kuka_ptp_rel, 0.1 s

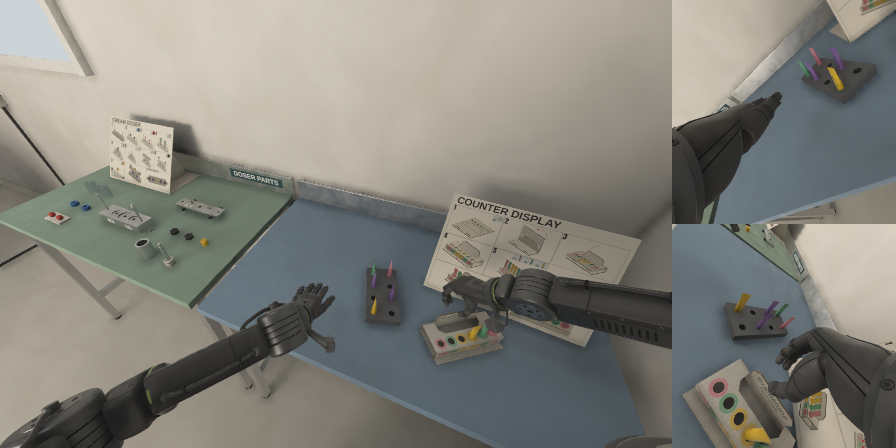R joints 51 91 -85 116 53 -23 27, 415 -378 130, 4 -1 -100, 94 33 4, 24, tips 12 21 104, 20 57 105, 6 58 105, -8 34 55, -18 33 48. L joints 44 22 -75 108 14 -72 55, 463 -41 113, 8 -3 -100, -90 43 -9, 25, tips 46 -87 62, 23 -121 81, 4 -129 86, -15 -122 82, -33 -103 71. Torso joints 862. Base. Camera 136 -21 691, 74 -17 -65, -22 -98 0

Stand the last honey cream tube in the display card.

R: PTP_REL {A1 1.48, A2 -2.81, A3 0.13, A4 -1.89, A5 8.17, A6 -2.05, A7 -11.13}
R: GRIP(23.5)
R: SET_little({little_x 0.0, little_y -0.1, little_z 1.5})
